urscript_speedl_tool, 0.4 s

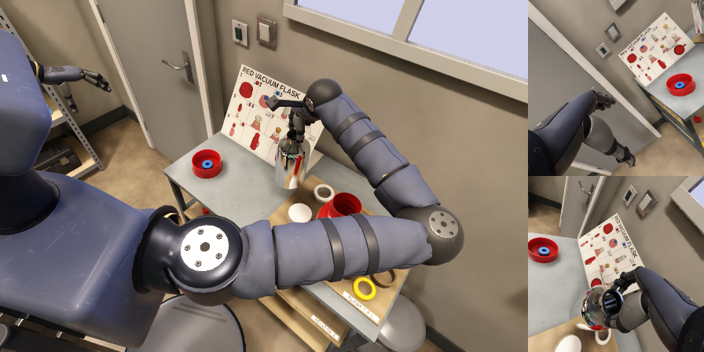R 108 515 574, 0 100 0, -9 0 100, 44, tips 15 14 124, 23 73 125, 6 72 125, -10 43 56, -22 42 51. L -532 526 730, 19 97 17, -72 26 -65, 96, tips 15 12 123, 21 -106 124, 4 -106 125, -13 -107 122, -28 -104 102. Camera 817, 2 78 63, 100 -3 0

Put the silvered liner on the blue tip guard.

speedl(in_tool([0.207, 0.113, -0.005, 0.00, 0.00, 0.00]), a=5) # right
rq_move(178) # right
set_thumb([0.000, 0.000, 0.000]) # right
set_index([0.000, 0.000, 0.000]) # right
set_middle([0.000, 0.000, 0.000]) # right
set_ring([0.000, 0.000, 0.000]) # right
set_little([0.000, 0.000, 0.000]) # right
speedl(in_tool([0.000, 0.000, 0.000, 0.00, 0.00, 0.00]), a=5) # left
rq_move(0) # left
set_thumb([0.000, 0.000, 0.000]) # left
set_index([0.000, 0.000, 0.000]) # left
set_middle([0.000, 0.000, 0.000]) # left
set_ring([0.000, 0.000, 0.000]) # left
set_little([0.000, 0.000, 0.000]) # left
